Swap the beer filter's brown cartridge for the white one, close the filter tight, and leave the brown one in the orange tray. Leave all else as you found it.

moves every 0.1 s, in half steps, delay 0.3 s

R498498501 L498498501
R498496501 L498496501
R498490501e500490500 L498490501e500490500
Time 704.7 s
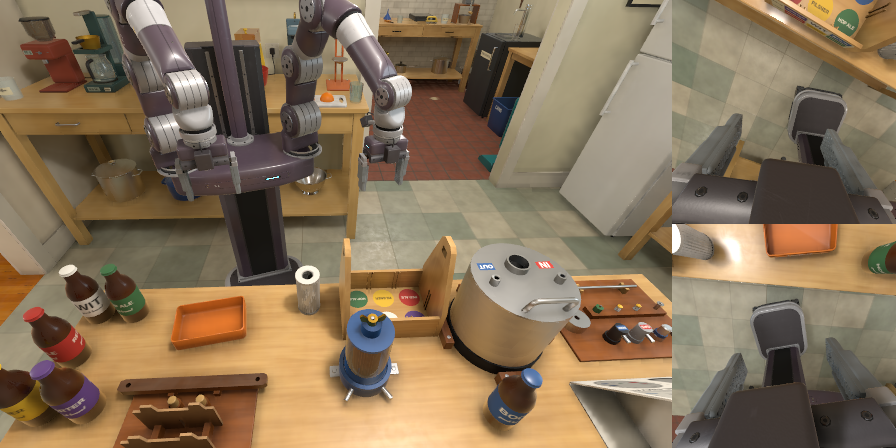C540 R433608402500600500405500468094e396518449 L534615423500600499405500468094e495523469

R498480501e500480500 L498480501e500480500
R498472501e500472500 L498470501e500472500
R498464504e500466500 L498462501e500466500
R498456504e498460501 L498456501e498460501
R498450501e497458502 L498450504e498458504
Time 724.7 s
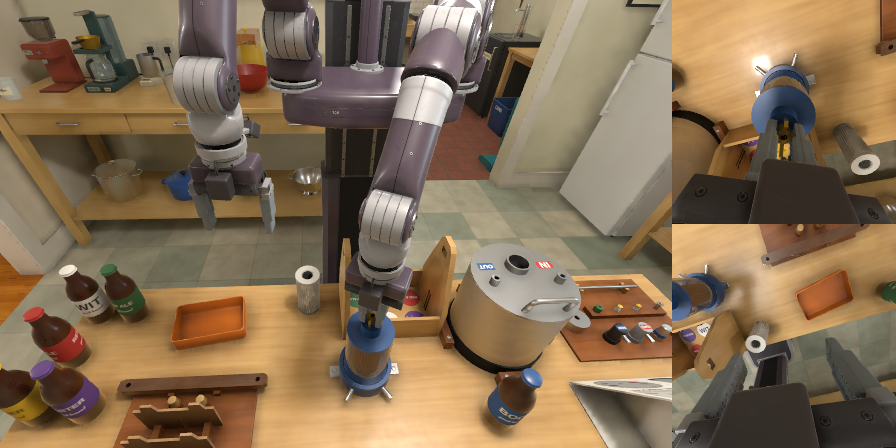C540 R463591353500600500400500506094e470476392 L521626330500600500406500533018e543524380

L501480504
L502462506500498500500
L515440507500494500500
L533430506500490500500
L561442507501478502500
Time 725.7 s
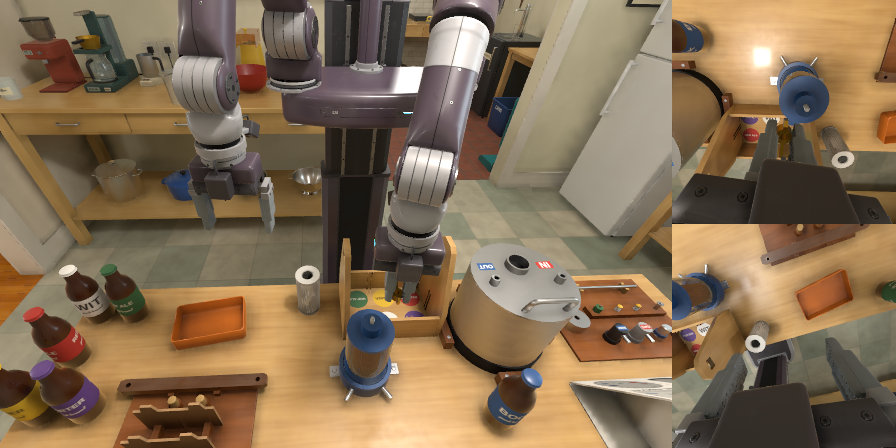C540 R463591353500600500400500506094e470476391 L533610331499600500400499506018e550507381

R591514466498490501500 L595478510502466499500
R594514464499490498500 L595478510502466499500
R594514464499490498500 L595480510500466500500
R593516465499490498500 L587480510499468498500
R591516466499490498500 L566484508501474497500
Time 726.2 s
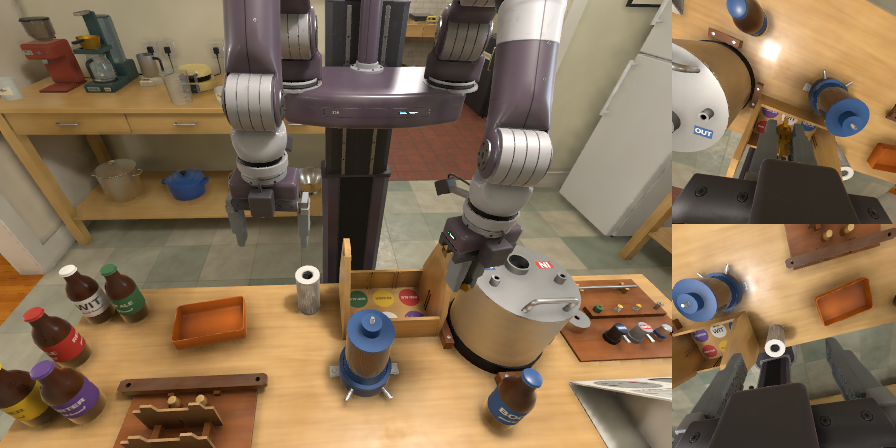C540 R480594346499600500400499500094e480481386 L558605333500600500404500472018e565497383

R591516466499490498464 L545488505502482499500
R588526466499490498500 L522494504
R580538468499488498500
R562558477499488498500
R541572486499490498500
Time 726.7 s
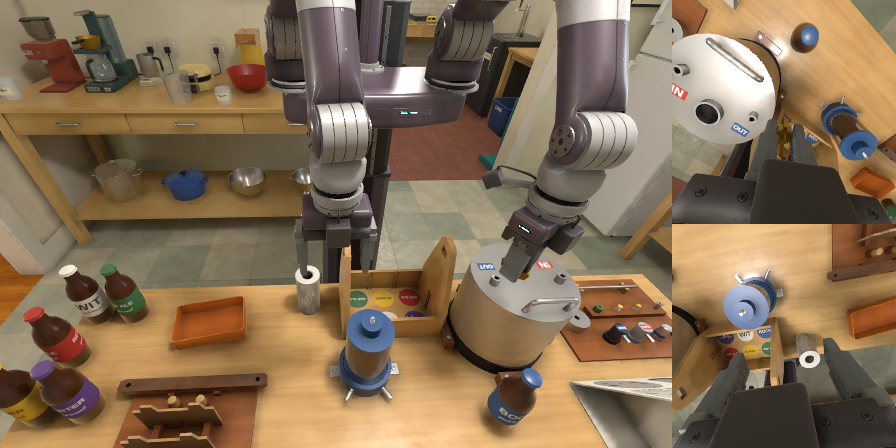C540 R506599336499600500400499490074e496490381 L579600335500600500415500448018e577493385

R520564494499492498500 L499498503
R507546500
R499524503
hold
hold
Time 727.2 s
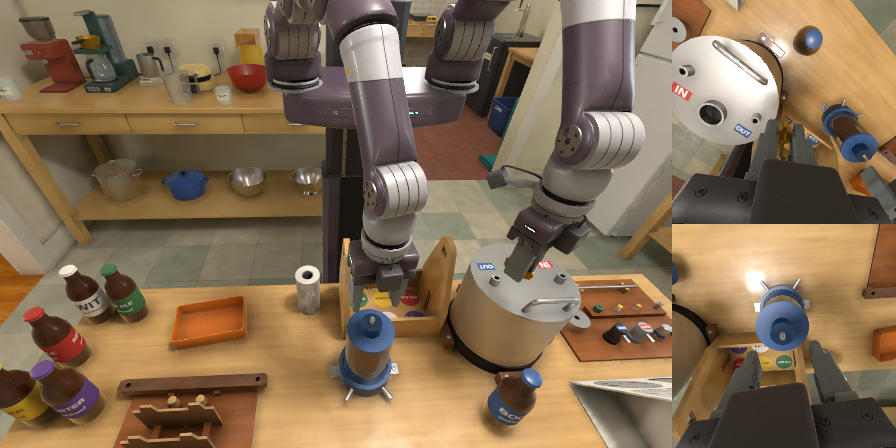C540 R521613330499600501402499481058e505508375 L580600335500600500415500447018e577493385

hold
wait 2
R497498502 L497498502
L495498503
R497498502
hold
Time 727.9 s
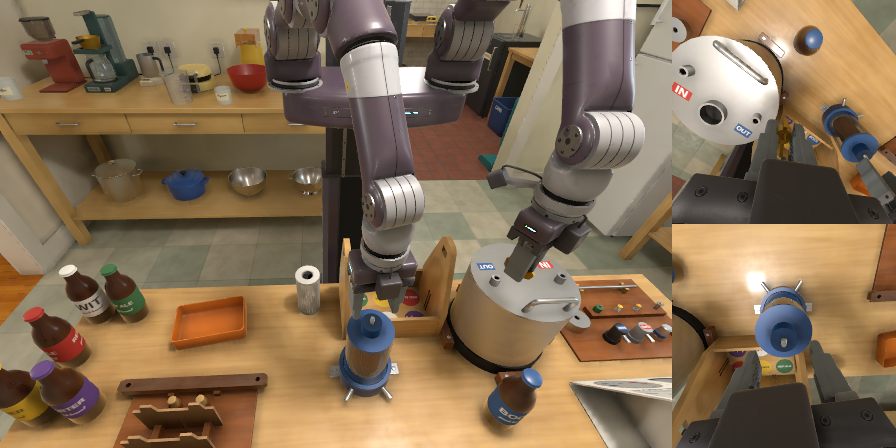C540 R521618330500600500402500480058e506510375 L580600335500600500415500447018e577493385

hold
hold
R501516502
R501532502
R501544502
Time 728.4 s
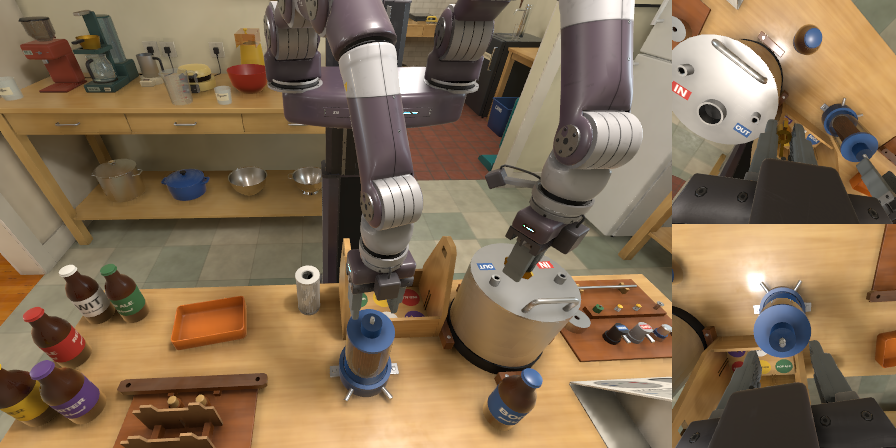C540 R521618330500600500402500480058e505510374 L579600335500600500415500447018e577493385

R499552503
R499548503
R498536501
R499518503
hold
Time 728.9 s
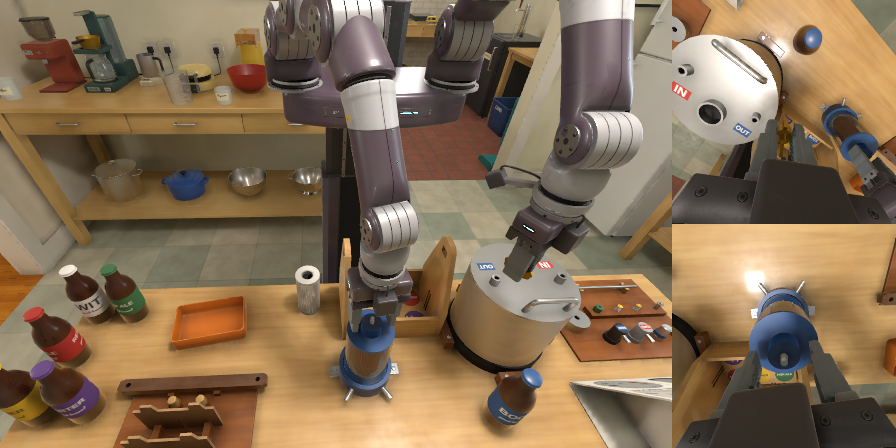C540 R521629330500600501402500480058e506519373 L579600335500600500415500447018e577493385

hold
R498498501499498498460
R498498501499498498460
R498498501500500500463 L498498501
hold
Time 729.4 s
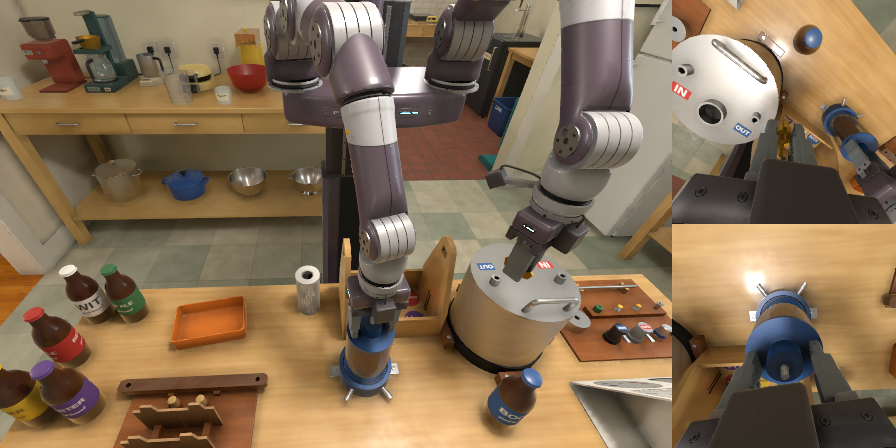C540 R521633330500600500402500480053e506523372 L579600335500600500415500447018e577493385

hold
hold
R499476503
R499452503
R498422501500502500500
R498400501
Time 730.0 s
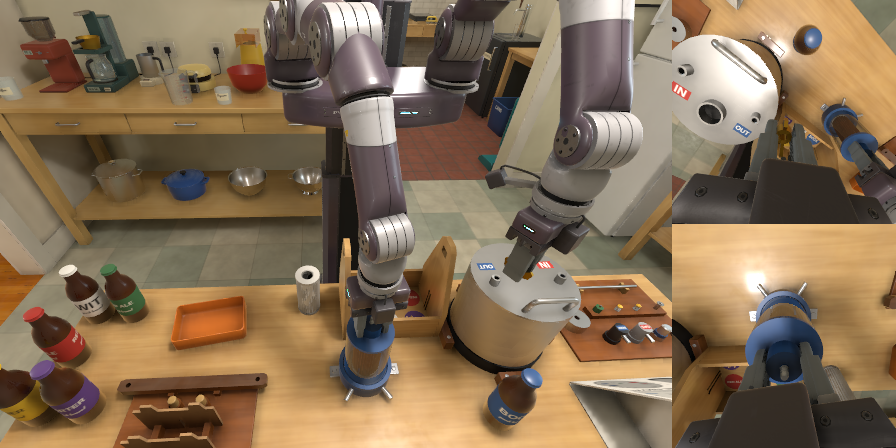C540 R521633330500600500402500480037e506523372 L579600335500600500415500447018e577493385

R501390502500502500500
R499390503
R498388501500502500500
R494392502
R471402508500504500500
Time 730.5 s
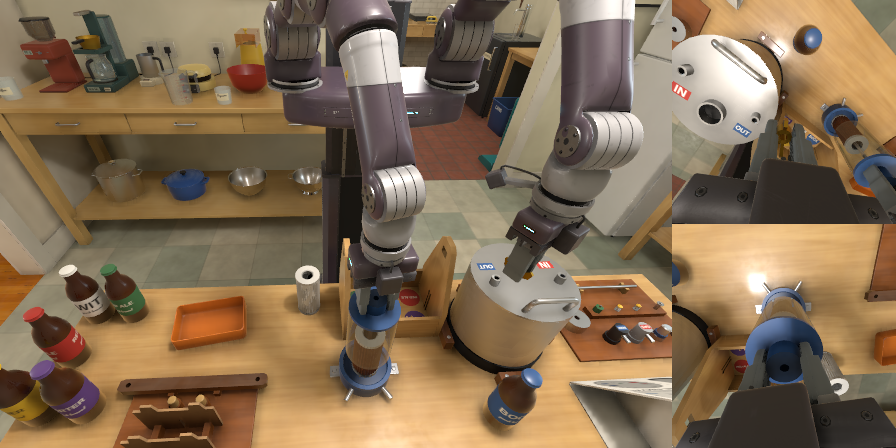C540 R521614330500600500402500481037e505505376 L579600335500600500415500447018e577493385

R443418516500504500500
R419452524501506502500
R401484530501506502500
R394504530500506500500
R397514530500508500500
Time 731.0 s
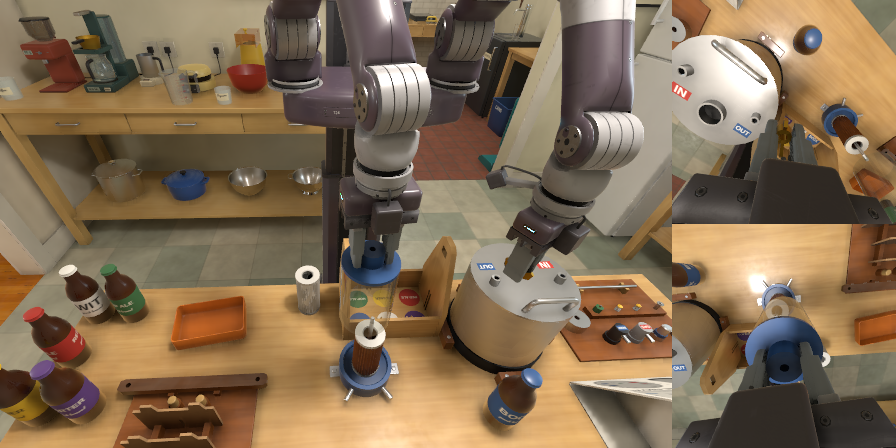C540 R515585331501600499401500484037e499486384 L579600335500600500415500447018e577493385

R406534529501508502500
R418554525501508502500
R440576519501506502500
R463594513501504502500
R481604508500504500500
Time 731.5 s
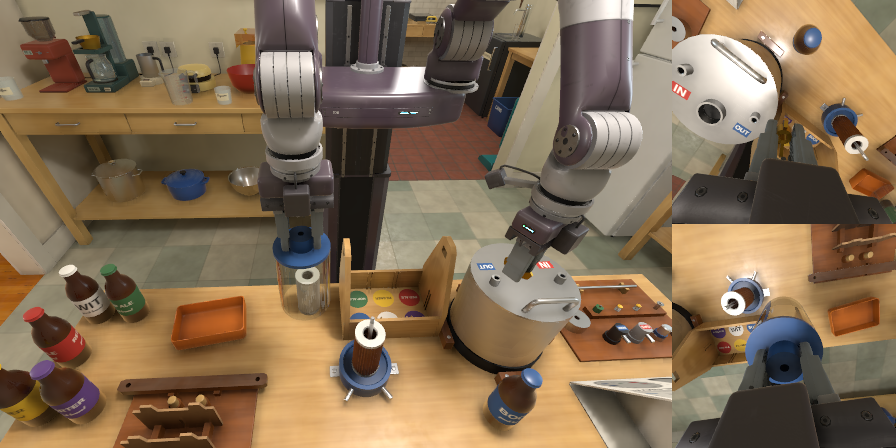C540 R488588339501600500400501490037e484481387 L579600335500600500415500447018e577493385

R493604505498504501500
R499606506498504501500
R502602506500504500500
R502592506500504500500
R502576503
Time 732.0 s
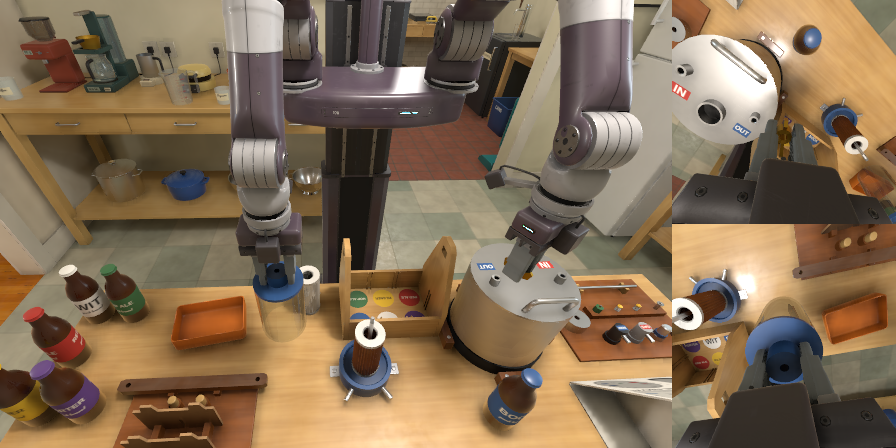C540 R478614341500600500400500495037e479497377 L579600335500600500415500447018e577493385

R502556503
R502538503
R499520503
R499510503
R501504502
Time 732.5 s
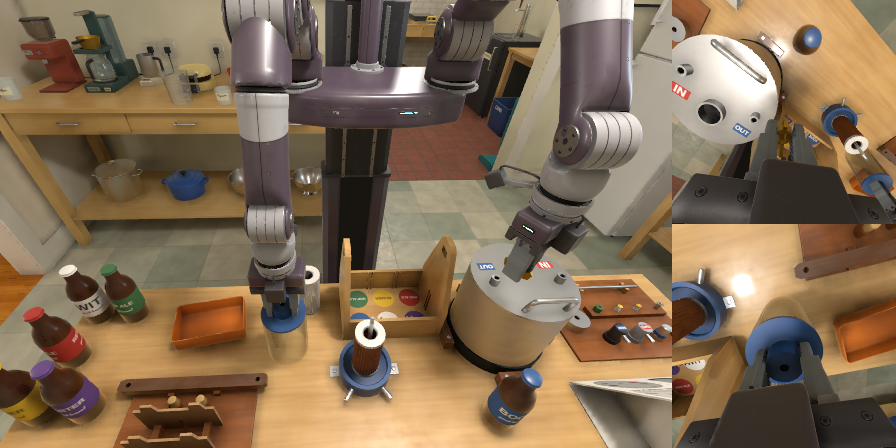C540 R479637341500600501400500498037e479517370 L579600335500600500415500447018e577493385

hold
hold
R499502503500500500521
hold
hold
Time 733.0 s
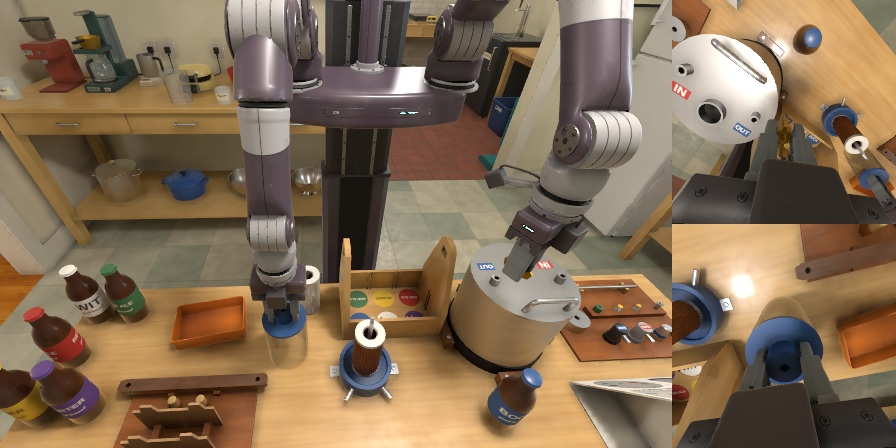C540 R479640341500600500400500498037e479520370 L579600335500600500415500447018e577493385

hold
R501496502
R501478502
R501456502
R501428502500496500500
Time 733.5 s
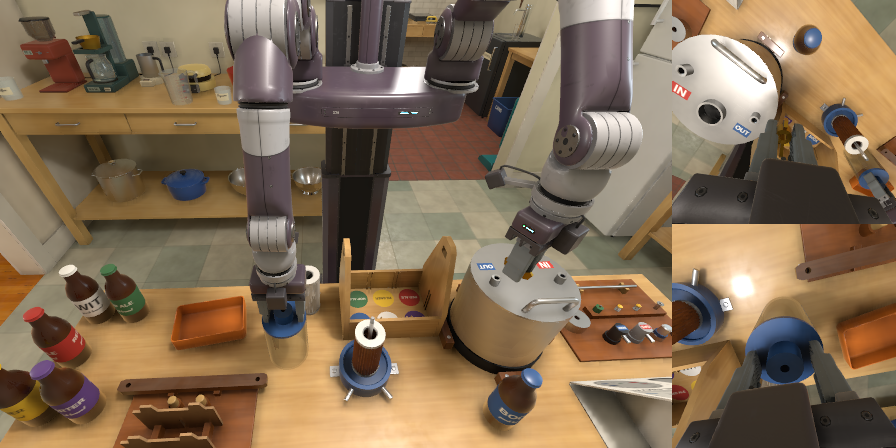C540 R479641341500600500400500498058e479520370 L579600335500600500415500447018e577493385

R507408500500494500521
R531410493500494500500
R559428486500492500500
R582456477500492500500 L501498502
R598482473502492499500
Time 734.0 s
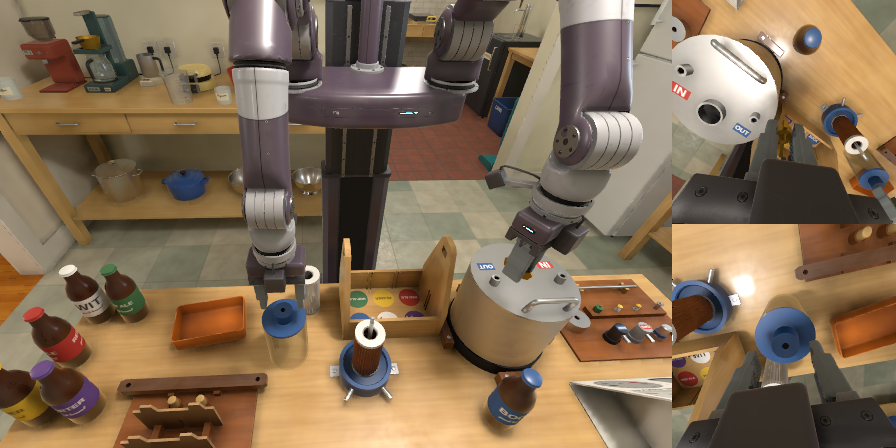C540 R479626341500600500400500495073e480507373 L579600335500600500415500447018e577493385

R603496473502492499500
R603498473500492500500
R598510476499490498500
R587526478499490498500
R559558486499492498500
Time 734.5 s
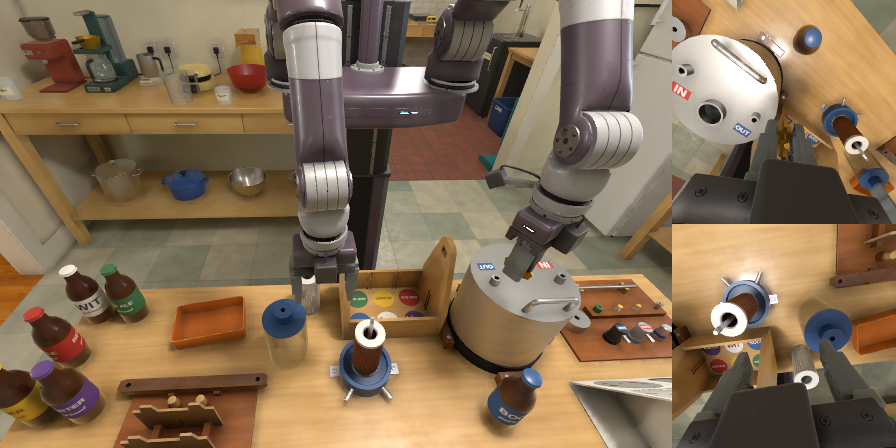C540 R502616335500600500401500488079e494503375 L579600335500600500415500447018e577493385

R527586493499494498500
R507588500499496498500
R499576503
R498558504
R498542504
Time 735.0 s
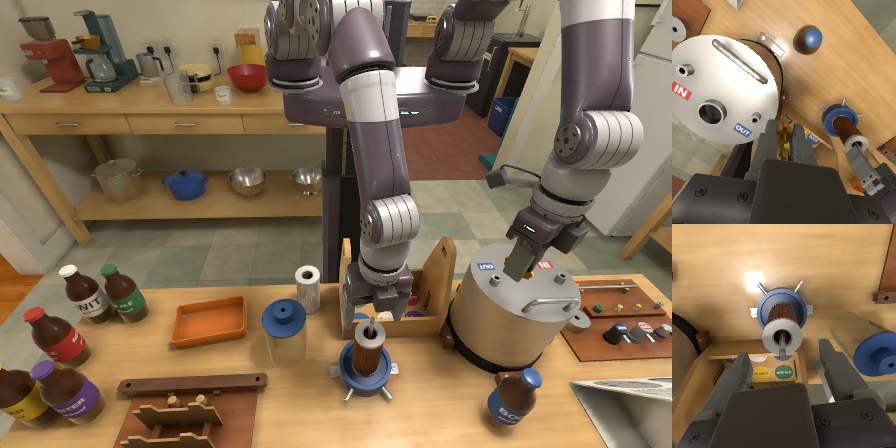C540 R521628330499600501402499480079e506519373 L579600335500600500415500447018e577493385

R498522501
R498506501
hold
R499498503500500500471
hold
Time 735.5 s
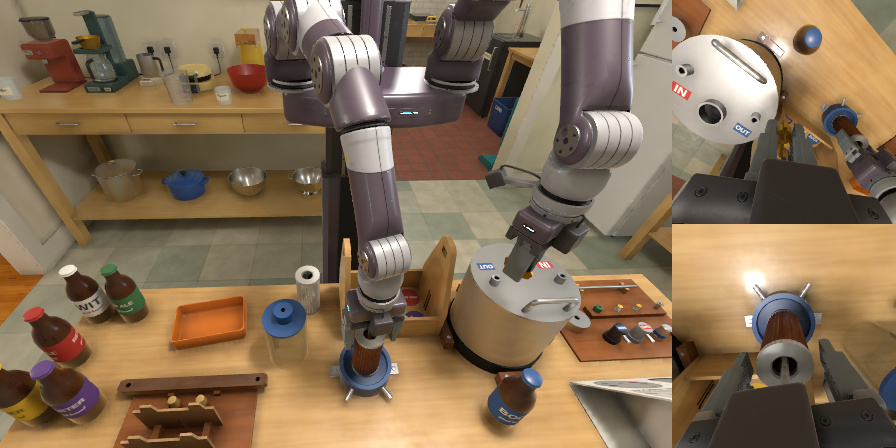C540 R521642330500600500402500480079e507533372 L579600335500600500415500447018e577493385

hold
hold
R497500502
hold
R497500502500500500490
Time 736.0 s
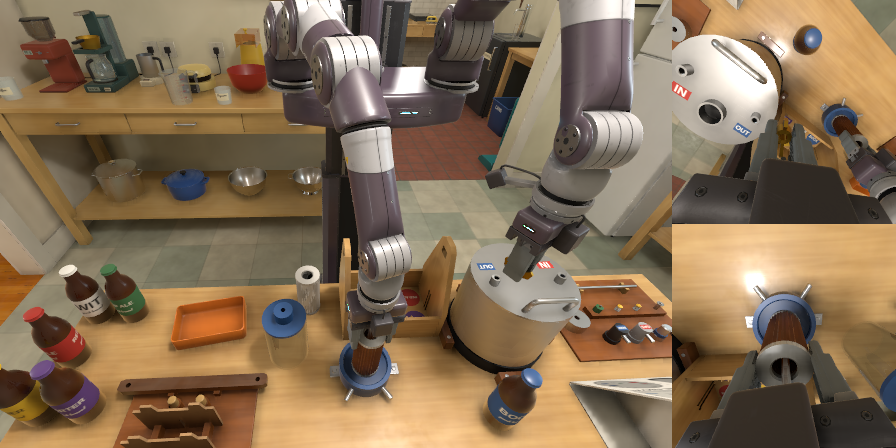C540 R522642330500600500402500480057e507533372 L579600335500600500415500447018e577493385

hold
hold
hold
hold
R498478501
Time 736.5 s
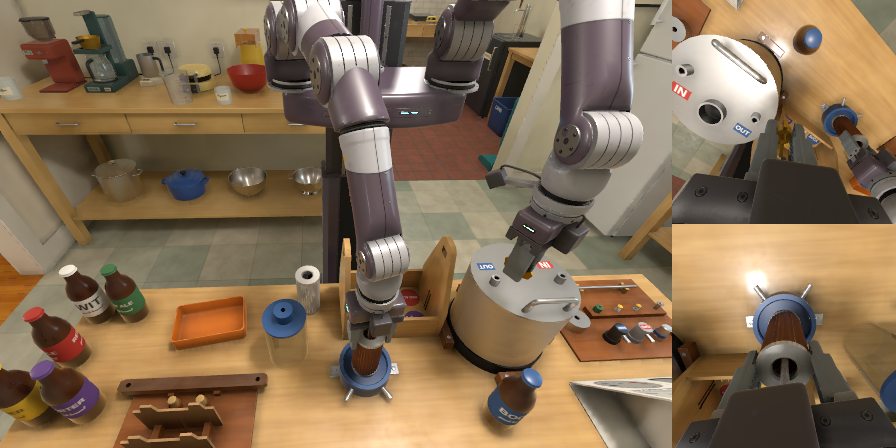C540 R521642330501600500402501480057e506533372 L579600335500600500415500447018e577493385

R498454501
R500424500
R499404503500502500500
R499394503500504500500
R499390503
R500392500501502502500
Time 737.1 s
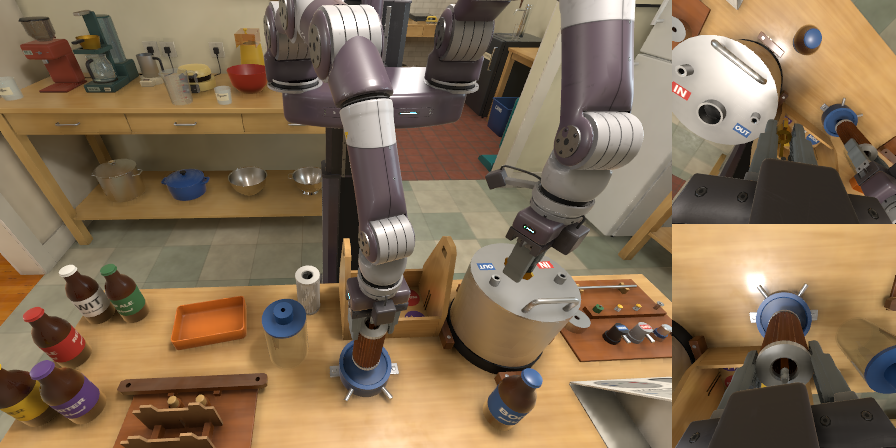C540 R521631329500600500402500480057e506524373 L579600335500600500415500447018e577493385

R496394501
R479400508502504499500
R455416516502508499500
R428450526500510500500
R407482531501510502500
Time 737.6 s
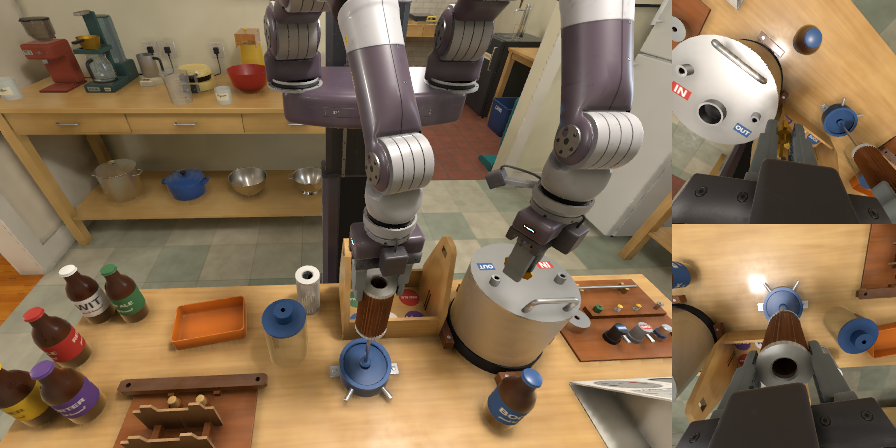C540 R520602330500600499402500482057e504501378 L579600335500600500415500447018e577493385

R398496532501510502500
R396500533501510502500
R397502535501510502500
R397502535500510500500
R399502536500510500500
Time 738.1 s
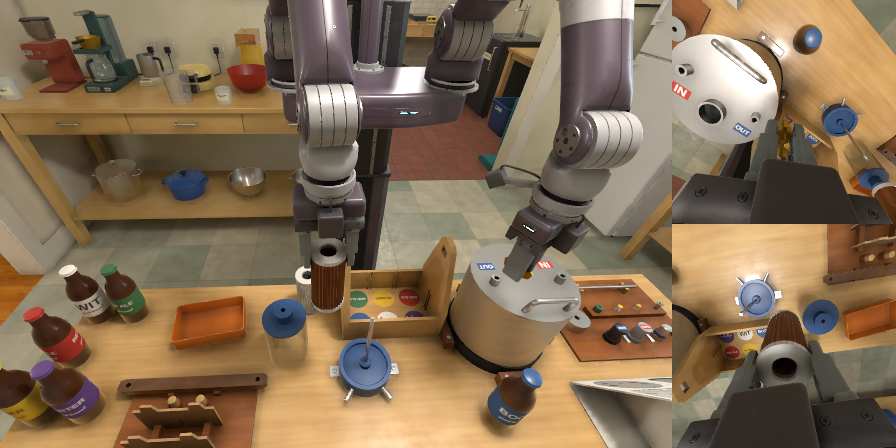C540 R498593337500600499400500491057e492487384 L579600335500600500415500447018e577493385

R399502536501510502500
R397502535501510502500
R396502533501510502500
R397504535501510502500
R397506535499512503500
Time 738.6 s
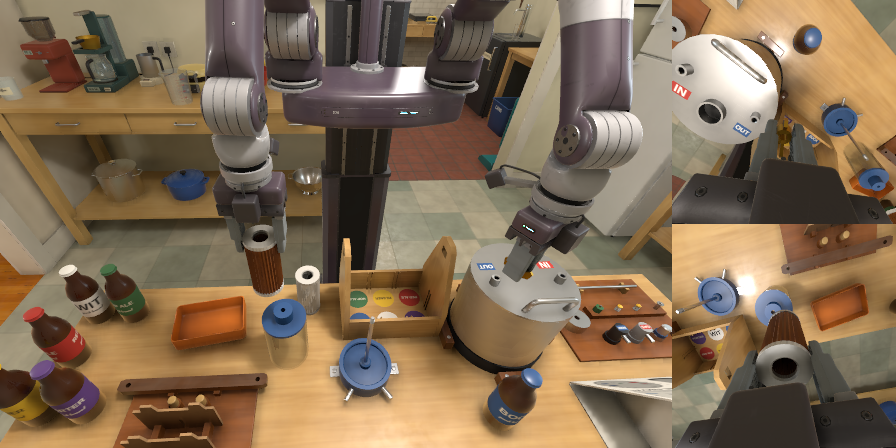C540 R470594346501600500400501501057e476482387 L579600335500600500415500447018e577493385

R402516534499514503500
R406530533501514502500
R420552529500512500500
R437574522498510501500
R460592516499508503500
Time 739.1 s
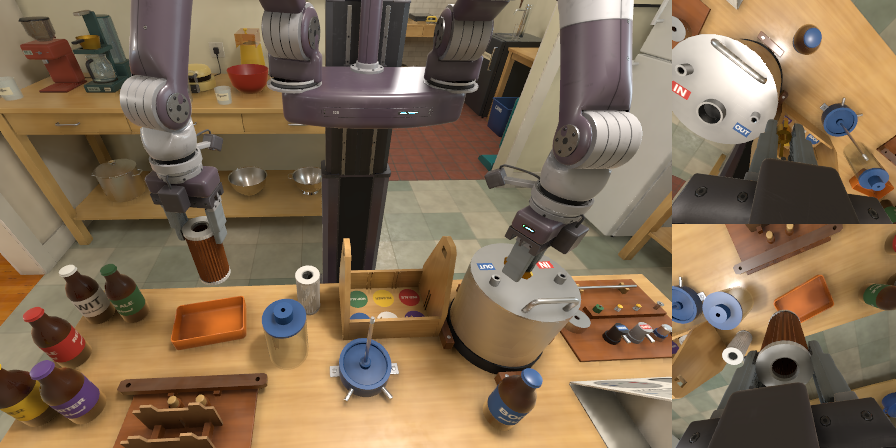C540 R445597353500600500401500511057e459483390 L579600335500600500415500447018e577493385

R481600511499506503500
R493602505498506501500
R501598504500508500500
R503578505e484566470 Le499504498
R502552503498504501500
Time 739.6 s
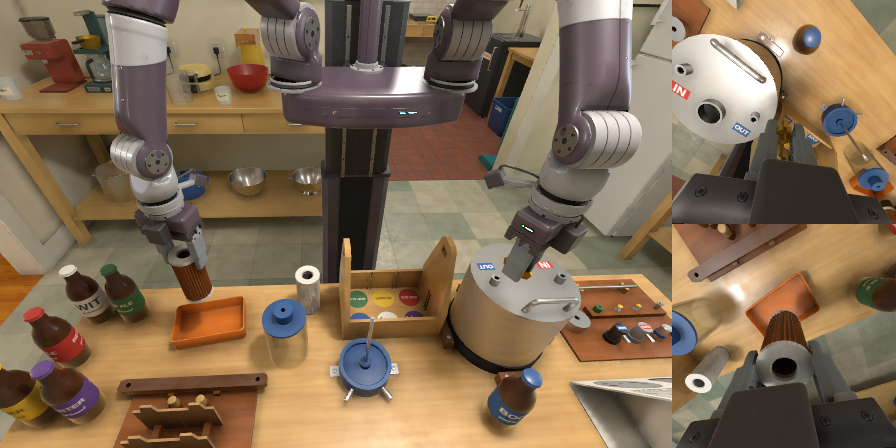C540 R430621358500600500402500520057e446500386 L579600335500600500415500447018e577493385

R501528502
hold
hold
hold
hold
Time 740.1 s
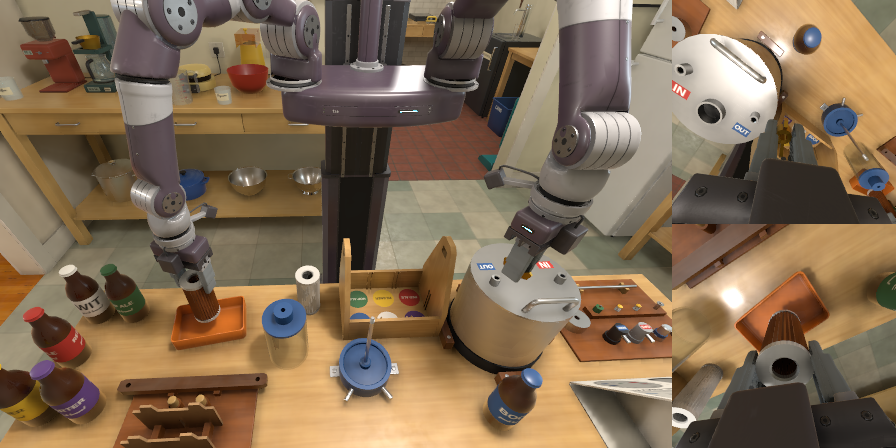C540 R430637358500600500403500524057e442515380 L579600335500600500415500447018e577493385

hold
R504498502
hold
R504496502
hold
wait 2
